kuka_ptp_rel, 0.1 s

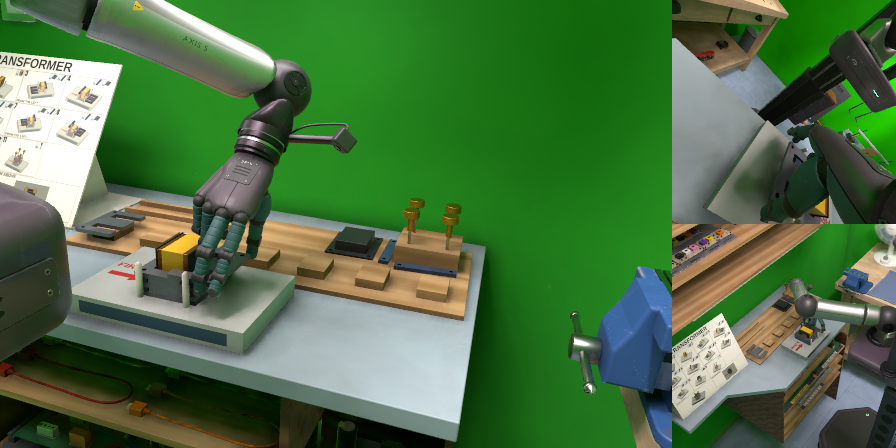R joints -34 82 -66 85 56 97 131, 456 -33 66, -1 13 -99, -100 -6 0, 96, tips 15 -6 124, 23 119 118, 4 115 124, -10 40 66, -21 39 60. Torso joints 824. Base. Camera -103 -341 361, 89 29 -34, 33 -94 6

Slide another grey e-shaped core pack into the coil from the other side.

PTP_REL {A1 -0.25, A2 -0.24, A3 -0.28, A4 0.46, A5 -0.69, A6 -1.30, A7 -1.99}
